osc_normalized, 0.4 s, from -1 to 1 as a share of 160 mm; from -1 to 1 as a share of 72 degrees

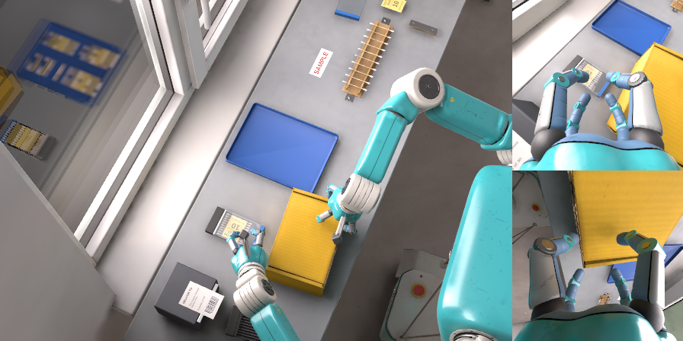R 460 15 107, 20 -11 -97, 71 -67 22, 69, tips 0 -43 123, 43 0 123, 0 40 123, -40 0 123. L 634 167 129, 38 -69 -61, -36 -72 59, 37, tips 0 25 123, 25 0 123, 0 -25 123, -25 0 123. Base. Camera 369 661 1808, 17 -36 -92, -93 -36 -3

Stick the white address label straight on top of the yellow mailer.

[0.165, 0.026, 0.146, 0.204, 0.065, 0.020, 0.21, 0.000, 0.030, 0.003, -0.036, 0.000, 0.002, 0.000, -0.027, 0.002, 0.028, 0.000, 0.003, -0.029, 0.502, -0.054, -0.062, 0.009, 0.262, 0.40, 0.000, 0.000, 0.000, 0.000, 0.000, 0.000, 0.000, 0.000, 0.000, 0.000, 0.000, 0.000, 0.000, 0.000, 0.000]
